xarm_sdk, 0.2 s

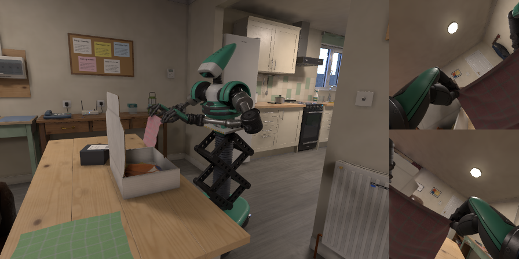R 500 -83 999, 87 12 -48, 47 6 88, 0, tips 12 41 124, 21 46 124, 3 46 125, -12 47 122, -28 86 110. L 497 122 994, 87 -13 -47, -47 7 -88, 0, tips 15 -42 124, 21 -50 126, 6 -46 124, -13 -47 121, -28 -49 109. Base. Camera 911 1266 1205, -47 -86 -21, -88 47 3
right.set_servo_cartesian([499.6, -82.8, 998.6, 118.5, -0.1, 97.7])
right.set_gripper_position(0)
right.move_thumb(12.4, 41.1, 123.6)
right.move_index(21.3, 46.5, 124.4)
right.move_middle(2.6, 46.3, 124.8)
right.move_ring(-12.3, 46.9, 122.0)
right.move_little(-27.7, 85.6, 109.7)
left.set_servo_cartesian([496.6, 122.4, 993.6, -118.4, -0.1, -98.3])
left.set_gripper_position(0)
left.move_thumb(15.4, -42.1, 123.9)
left.move_index(21.5, -49.9, 125.5)
left.move_middle(5.6, -45.8, 124.4)
left.move_ring(-12.9, -46.6, 121.2)
left.move_little(-27.7, -48.9, 109.3)
base.move(0.0, 0.0, 0.0)

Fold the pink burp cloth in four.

right.set_servo_cartesian([497.2, -82.8, 1007.7, 118.5, 0.2, 98.0])
right.move_thumb(20.5, 76.9, 103.5)
right.move_index(18.1, 26.8, 113.8)
right.move_middle(5.3, 36.9, 119.4)
left.set_servo_cartesian([493.6, 122.2, 1001.7, -118.4, -0.1, -98.3])
left.move_thumb(20.4, -77.1, 104.3)
left.move_index(18.3, -26.4, 113.4)
left.move_middle(4.8, -36.4, 118.7)
left.move_ring(-12.9, -46.4, 121.1)
